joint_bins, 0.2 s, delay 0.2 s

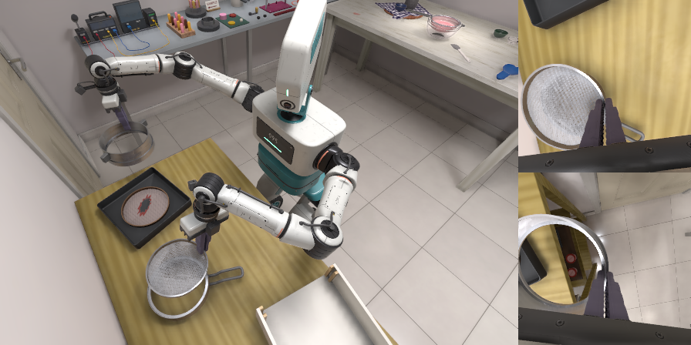R joints 123 47 -114 50 -74 105 -158, 530 -471 984, 0 0 -100, -37 -93 0, 4. L joints 104 30 -82 87 88 -99 -30, 549 149 943, 25 3 -97, -96 -7 -25, 5. Torso joints 217. Base. Camera 619 492 1708, -40 -48 -78, -78 62 2

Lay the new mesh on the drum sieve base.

128 128 128 128 128 128 128 0 128 128 128 127 127 128 131 0 128 128 128 128
